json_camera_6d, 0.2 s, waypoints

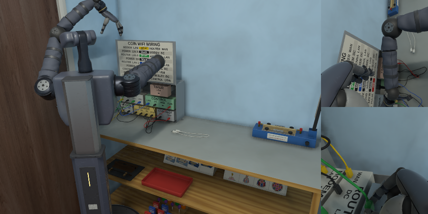R -254 -140 2138, 36 44 83, -88 -14 45, 2, tips 17 34 124, 16 58 125, 7 45 63, -10 43 56, -22 41 51. L -311 -467 1709, -13 86 48, -98 -5 -18, 96, tips 15 12 123, 21 -106 124, 4 -106 125, -13 -107 122, -28 -104 102. Base. Camera 1599, -3 -94 -35
{"right": {"position": [-0.254, -0.140, 2.138], "rotation": [-0.317, 0.888, -0.333, -0.879, -0.144, 0.454], "gripper": 0.002, "thumb": [0.017, 0.034, 0.124], "index": [0.016, 0.058, 0.125], "middle": [0.007, 0.045, 0.063], "ring": [-0.010, 0.043, 0.056], "little": [-0.022, 0.041, 0.051]}, "left": {"position": [-0.311, -0.467, 1.709], "rotation": [0.126, 0.500, -0.857, -0.983, -0.053, -0.175], "gripper": 0.096, "thumb": [0.015, 0.012, 0.123], "index": [0.021, -0.106, 0.124], "middle": [0.004, -0.106, 0.125], "ring": [-0.013, -0.107, 0.122], "little": [-0.028, -0.104, 0.102]}, "base": [0.000, 0.000, 0.000]}

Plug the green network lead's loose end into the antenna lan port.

{"right": {"position": [-0.242, -0.143, 2.149], "rotation": [-0.332, 0.884, -0.328, -0.869, -0.151, 0.472], "gripper": 0.000, "thumb": [0.019, 0.067, 0.108], "index": [0.023, 0.024, 0.107], "middle": [0.007, 0.045, 0.063], "ring": [-0.010, 0.043, 0.056], "little": [-0.021, 0.041, 0.052]}, "left": {"position": [-0.308, -0.467, 1.713], "rotation": [0.122, 0.495, -0.860, -0.984, -0.056, -0.172], "gripper": 0.096, "thumb": [0.015, 0.012, 0.123], "index": [0.021, -0.106, 0.124], "middle": [0.004, -0.106, 0.125], "ring": [-0.013, -0.107, 0.122], "little": [-0.028, -0.104, 0.102]}, "base": [0.000, 0.000, 0.000]}
